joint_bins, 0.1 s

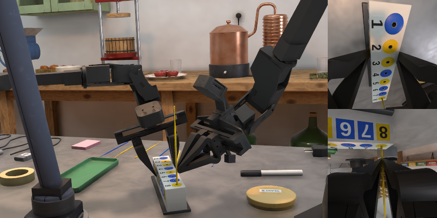R joints 37 0 145 75 65 -141, 145 -181 883, -49 73 -48, -83 -55 1, 2. L joints 69 57 33 10 76 -97, 254 -132 842, -8 -28 -96, 28 -93 24, 39. Camera -561 -256 1113, 97 14 -18, 14 -99 -4

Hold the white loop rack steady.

128 131 128 130 127 125 0 128 128 128 128 128 128 111
